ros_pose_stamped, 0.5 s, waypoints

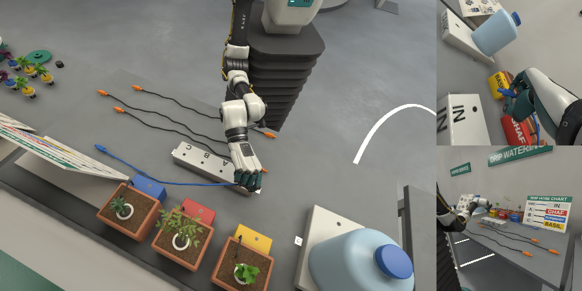R 620 -238 101, 54 -13 -83, 81 36 47, 3, tips 16 33 107, 18 58 107, 7 45 63, -10 42 56, -22 42 51. Base. Camera 840 -390 681, -54 13 -83, 10 99 9
pose: {position: {x: 0.6195, y: -0.2375, z: 0.1011}, orientation: {x: 0.553, y: 0.781, z: 0.107, w: 0.270}}
gripper: {position: 0.0033}
thumb: {thumb_x: 0.0161, thumb_y: 0.0330, thumb_z: 0.1068}
index: {index_x: 0.0185, index_y: 0.0579, index_z: 0.1072}
middle: {middle_x: 0.0065, middle_y: 0.0447, middle_z: 0.0628}
ring: {ring_x: -0.0103, ring_y: 0.0421, ring_z: 0.0560}
little: {little_x: -0.0219, little_y: 0.0418, little_z: 0.0508}
base: {forward: 0.0000, left: 0.0000, turn_left: 0.000}

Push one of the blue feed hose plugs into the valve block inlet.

pose: {position: {x: 0.6033, y: -0.2270, z: 0.1220}, orientation: {x: 0.357, y: 0.827, z: 0.046, w: 0.432}}
gripper: {position: 0.0000}
thumb: {thumb_x: 0.0171, thumb_y: 0.0480, thumb_z: 0.0978}
index: {index_x: 0.0213, index_y: 0.0439, index_z: 0.0993}
middle: {middle_x: 0.0065, middle_y: 0.0442, middle_z: 0.0634}
ring: {ring_x: -0.0106, ring_y: 0.0423, ring_z: 0.0559}
little: {little_x: -0.0213, little_y: 0.0414, little_z: 0.0510}
base: {forward: 0.0000, left: -0.0001, turn_left: 0.000}
